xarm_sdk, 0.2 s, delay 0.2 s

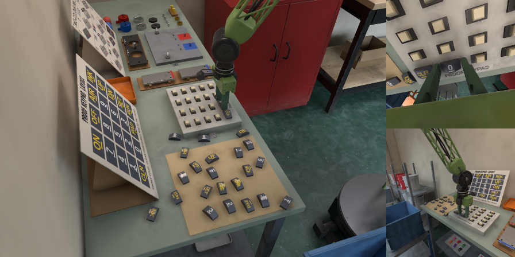R 860 -172 887, 0 0 -100, 20 -98 0, 46. Base. Camera 1039 675 1613, -6 -71 -70, -100 9 0
arm.set_servo_cartesian([859.9, -172.3, 887.3, -179.8, -0.1, 11.3])
arm.set_gripper_position(375)
base.move(0.0, 0.0, 0.0)

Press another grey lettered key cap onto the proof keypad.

arm.set_servo_cartesian([859.9, -171.3, 903.8, -180.0, -0.1, 11.4])
